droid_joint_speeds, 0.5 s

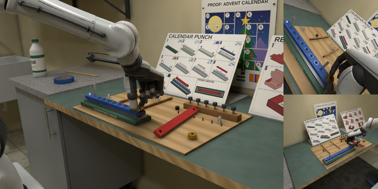R joints 23 -8 123 28 50 -85, 532 -71 913, 4 1 -100, 92 39 4, 10, tips 22 44 154, 27 86 157, 9 63 98, -14 59 88, -31 58 80. Torso joints 363. Base. Camera -57 -750 1229, 63 72 -28, 74 -67 -5

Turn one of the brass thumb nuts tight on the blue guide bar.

[0.00, 0.00, 0.01, 0.00, 0.00, 0.00, 0.88, -0.014, -0.024, 0.006, 0.010, 0.023, 0.006, 0.000, 0.000, 0.000, 0.000, 0.000, 0.000, 0.000, 0.000, 0.000, 0.000, 0.000, 0.000, 0.000]
